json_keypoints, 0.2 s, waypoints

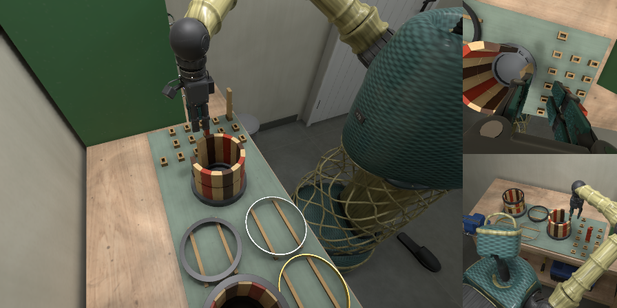R 741 44 210, 1 0 -100, 26 -97 0, 37. Base. Camera 691 562 653, -6 -65 -76, -100 8 1
{"arm": {"points": [740.1, 44.0, 330.1, 734.0, 71.3, 210.0, 748.6, 16.3, 210.3]}, "base": [0.0, 0.0, 0.000]}

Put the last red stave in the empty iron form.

{"arm": {"points": [738.0, 16.4, 330.9, 741.9, 44.7, 210.9, 734.8, -11.8, 210.9]}}
